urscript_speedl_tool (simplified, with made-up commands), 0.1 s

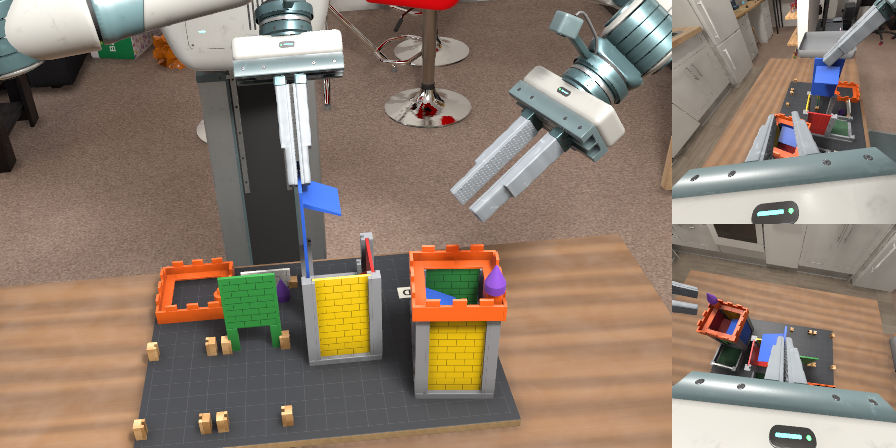R -67 475 786, 5 79 -61, -100 1 -8, 3. L 132 485 734, -74 58 -34, -42 -1 91, 30. Camera 753, -3 57 82, 100 5 0

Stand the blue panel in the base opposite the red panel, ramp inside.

right: speedl(in_tool([-0.060, -0.006, 0.067, 0.00, 0.00, 0.00]), a=5)
right: rq_move(255)
left: speedl(in_tool([0.000, 0.000, 0.000, 0.00, 0.00, 0.00]), a=5)
left: rq_move(196)
